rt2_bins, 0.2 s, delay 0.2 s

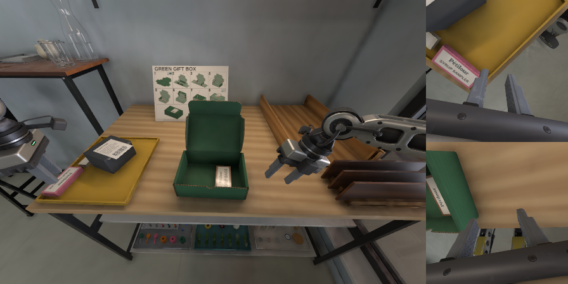R 388 -201 88, 2 34 -94, -6 -94 -35, 60. L 369 445 123, 0 0 -100, -88 -47 0, 28. Base. Head 0 40. Camera 125 0 448, 76 0 -64, 0 -100 0

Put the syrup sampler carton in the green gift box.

0 128 128 128 128 128 128 115 134 137 128 128 128 157 191 128 128 128 128 128
